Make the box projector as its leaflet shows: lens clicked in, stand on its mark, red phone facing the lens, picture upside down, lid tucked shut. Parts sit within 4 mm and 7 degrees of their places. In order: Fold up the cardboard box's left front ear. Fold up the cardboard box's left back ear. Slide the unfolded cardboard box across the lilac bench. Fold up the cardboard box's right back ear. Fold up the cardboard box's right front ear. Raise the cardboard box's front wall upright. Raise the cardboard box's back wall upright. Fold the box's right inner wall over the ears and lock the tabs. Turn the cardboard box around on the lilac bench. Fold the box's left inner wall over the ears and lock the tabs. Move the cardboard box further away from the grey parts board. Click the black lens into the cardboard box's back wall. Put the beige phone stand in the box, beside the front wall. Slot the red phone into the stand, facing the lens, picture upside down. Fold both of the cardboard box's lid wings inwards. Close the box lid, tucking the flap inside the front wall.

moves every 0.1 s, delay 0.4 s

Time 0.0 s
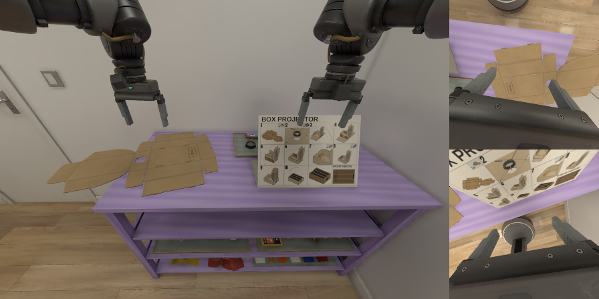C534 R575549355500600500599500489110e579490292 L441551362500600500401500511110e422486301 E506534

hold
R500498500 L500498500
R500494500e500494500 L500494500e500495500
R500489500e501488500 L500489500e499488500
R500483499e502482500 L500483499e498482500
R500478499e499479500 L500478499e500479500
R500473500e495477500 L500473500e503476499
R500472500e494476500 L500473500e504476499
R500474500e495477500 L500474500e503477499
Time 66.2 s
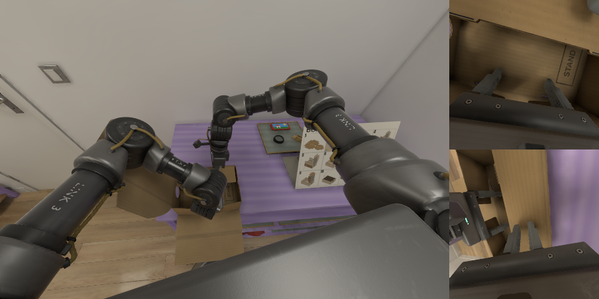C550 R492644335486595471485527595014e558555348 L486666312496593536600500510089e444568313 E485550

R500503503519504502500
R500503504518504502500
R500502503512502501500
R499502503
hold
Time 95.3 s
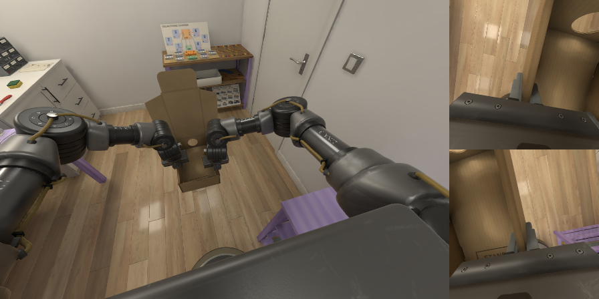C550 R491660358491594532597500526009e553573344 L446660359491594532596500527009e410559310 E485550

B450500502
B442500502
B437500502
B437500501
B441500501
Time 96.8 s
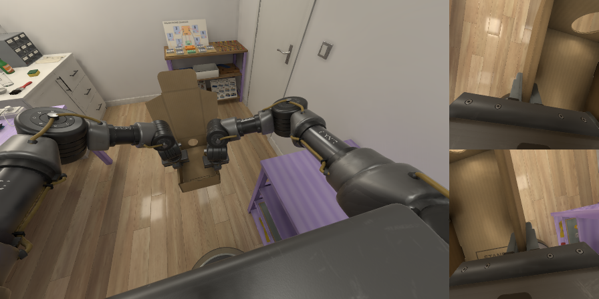C550 R491660358491594533597500526009e553573345 L446659360491594533596500527009e410559310 E485550

R503499499 B500500448
B500500440
R501500500 B501500434
L500499501 B501500428
L501499501501499501500 B500500424
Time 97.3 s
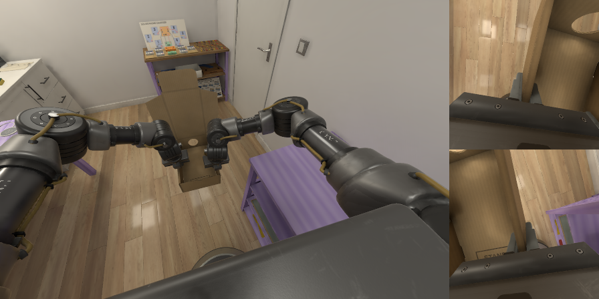C550 R491660358491594532597500526009e553573345 L446659360491594532596500527009e410559310 E485550

R502499499 Le503498501 B500500420
B500500420
R501499499500500500500 B500500420
B500500421
B500500423
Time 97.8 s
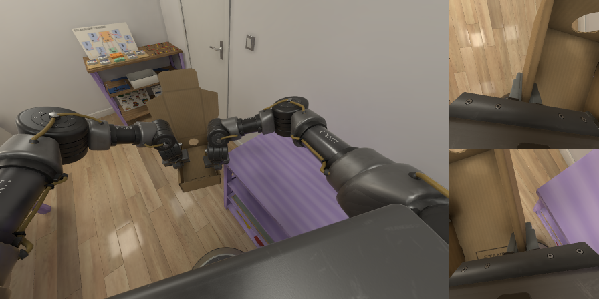C550 R491660358491594532597500526009e554573344 L447660360491594532596500527009e411559310 E485550

B500500427
B500500433
R500499499 B500500439
R499499499 L497500500 B500500447
B500500454
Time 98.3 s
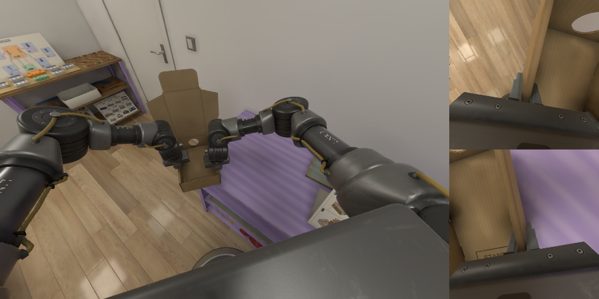C550 R492660358491594533597500526009e554573344 L447660360491594533596500527009e411558310 E485550

B500500464
R500499499 L498500500 B500500474
B500500485
R498499498 L496500499 B501500494
B503500499
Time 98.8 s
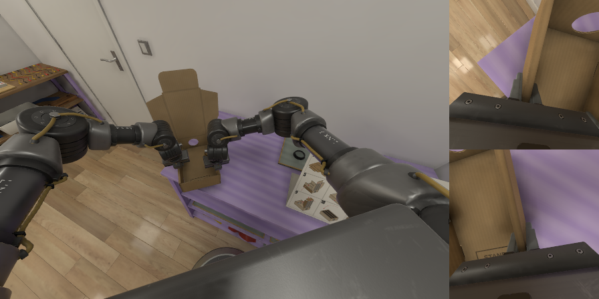C550 R491660358491594533597500526009e553573344 L447660360491594533596500527009e410558310 E485550

B505500500
B506500500
R502500501 B505500500
hold
hold
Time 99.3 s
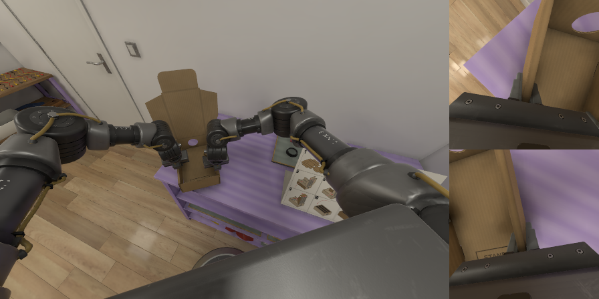C550 R491660358491594533597500526009e553573345 L446660360491594533596500527009e410558310 E485550

L499499499 B501500501
B503500501
B503500500
B503500500
B504500500
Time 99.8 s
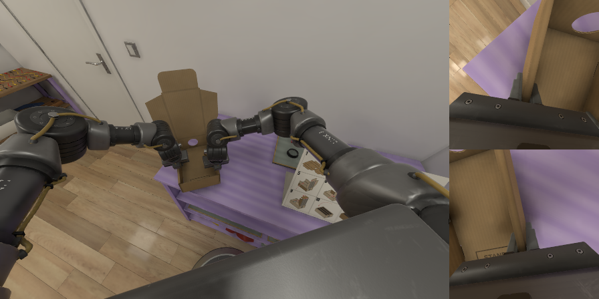C550 R491660358491594533597500526009e553573345 L446660360491594533596500527009e410558310 E485550

B505500500
B505500500
B505500500
B505500500
B505500500
